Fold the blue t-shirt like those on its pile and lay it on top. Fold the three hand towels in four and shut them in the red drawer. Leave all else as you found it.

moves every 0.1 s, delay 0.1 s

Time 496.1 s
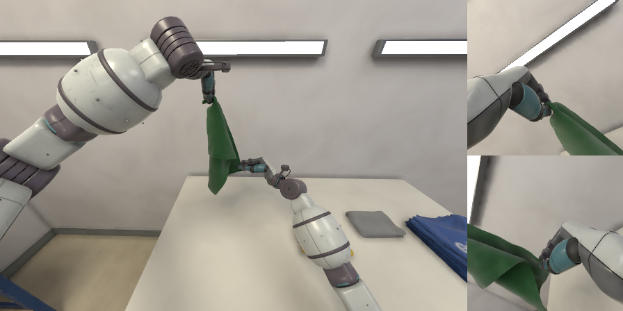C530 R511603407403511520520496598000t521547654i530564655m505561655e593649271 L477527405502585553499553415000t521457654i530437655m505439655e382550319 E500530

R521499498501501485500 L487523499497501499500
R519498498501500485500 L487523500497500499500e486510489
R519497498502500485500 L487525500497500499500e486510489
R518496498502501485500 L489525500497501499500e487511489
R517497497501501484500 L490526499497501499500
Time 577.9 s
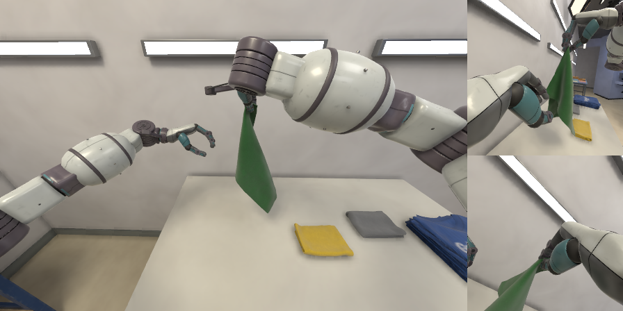C530 R515531394518581556501443582000t519549653i531562655m507566655e615534321 L472577399574562474438550440033t521468653i530415655m506415654e365578301 E500530

L497504500495496496500
L495506499493495494500
L494505498491493493500e495517487
L494507498490492492500e495520484
L495508498490492492500e495520484
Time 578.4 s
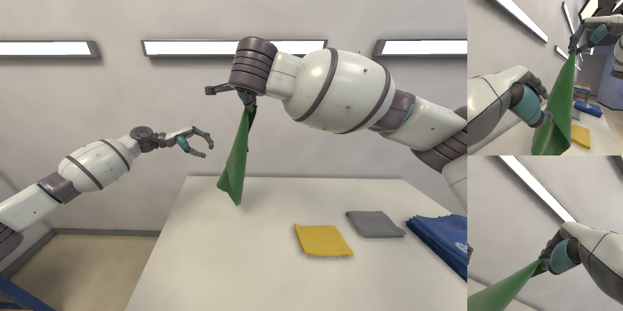C530 R515532394518581556501443582000t519549653i531562655m507566655e615534321 L471578399581553474447548430033t521468653i530416655m506415654e363583297 E500530

L495508498490492492500e496522484
L495509499490492492500e497524484
L494507499490492491500e498522484
L494507498490493491500e496517483
L495507497490493492500e496516483
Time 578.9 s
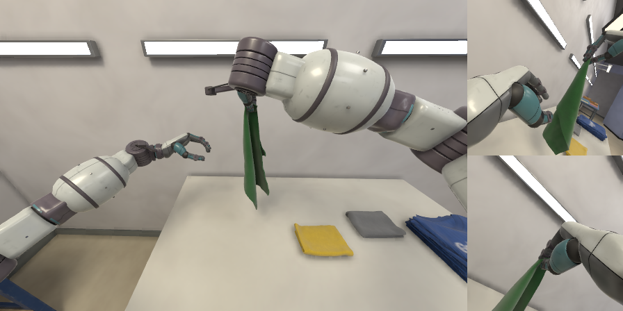C530 R515532395518581556501443582000t519549653i531562655m507566655e615534321 L468582398591535479465540415033t521468653i530416655m506415654e361594288 E500530

L495508497490492492500e497518483
L495508498490492492500
L495507498490492492500
L495507498490492492500e496511483
L495508497490492492500e498515483
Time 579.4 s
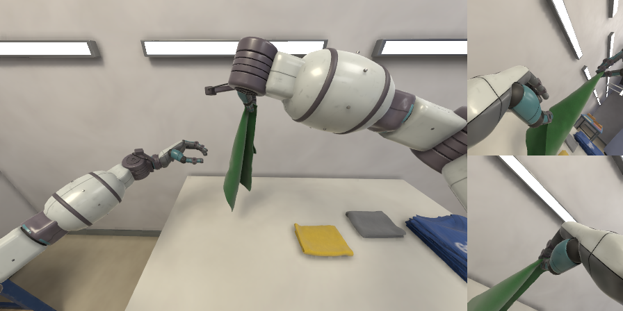C530 R515532395518581556501443582000t519549653i531562655m507566655e615534321 L466585397598518488483527405033t521468653i530416655m506415654e358601279 E500530

L496508497490492491500e496511484
L496508497490492491500e494505485
L496507497490493492500e495504486
L496506498491493493500e496505487
L496506498493494494500
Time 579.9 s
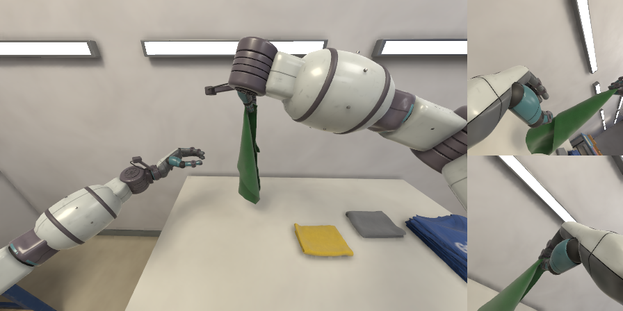C530 R515531395518581556501442582000t519549653i531562655m507566655e615534321 L463588397600501500500509400033t521468653i530416655m506415654e356606271 E500530

L497504498494495495500
L499502499
hold
hold
hold
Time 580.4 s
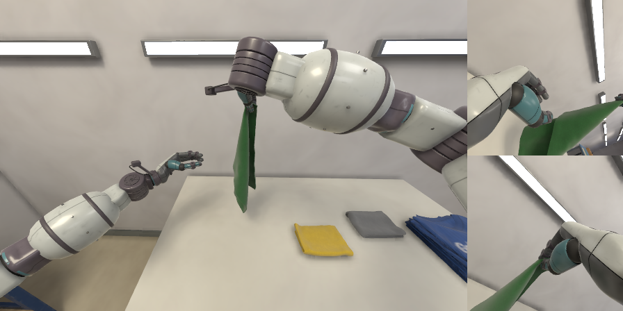C530 R515532395518581556501443582000t519549653i531562655m507566655e615534321 L462590396600495508508500400033t521468653i530416655m506415654e354606267 E500530

hold
hold
hold
hold
hold
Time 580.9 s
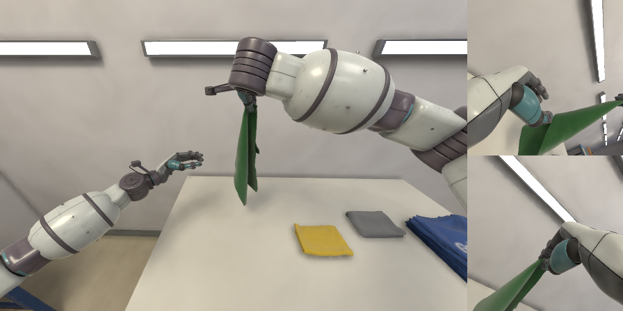C530 R515532395518581556501443582000t519549653i531562655m507566655e615534321 L462590396600495507507500400033t521468653i530416655m506415654e354606267 E500530

hold
hold
hold
hold
hold
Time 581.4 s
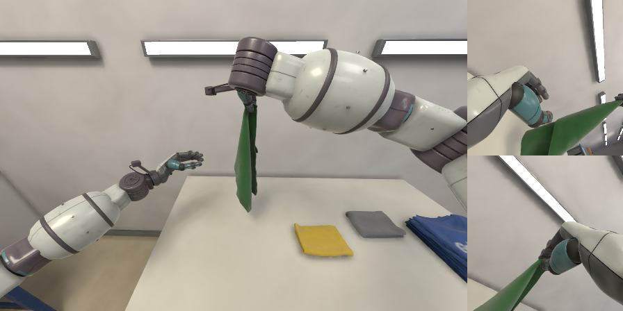C530 R515532395518581556501443582000t519549653i531562655m507566655e615534321 L462590396600495507507500400033t521468653i530416655m506415654e354606267 E500530

hold
hold
hold
hold
hold
